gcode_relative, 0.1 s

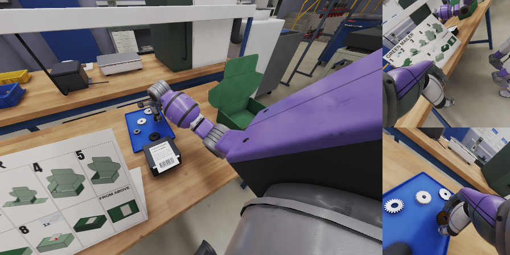R 625 -347 42, 0 0 -100, 93 -37 0, 38, tips 15 18 124, 24 71 126, 6 72 125, -10 42 56. L 249 372 134, 0 0 -100, -57 82 0, 42, tips 15 -18 124, 21 -75 125, 4 -75 126, -13 -76 122. Base. Head -50 45. Camera 148 -62 484, 45 -54 -71, -77 -64 0

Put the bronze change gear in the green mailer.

T1 G91 G1 X0.3 Y-0.2 Z10.0 A0.0 B0.0 C0.0 S23.5
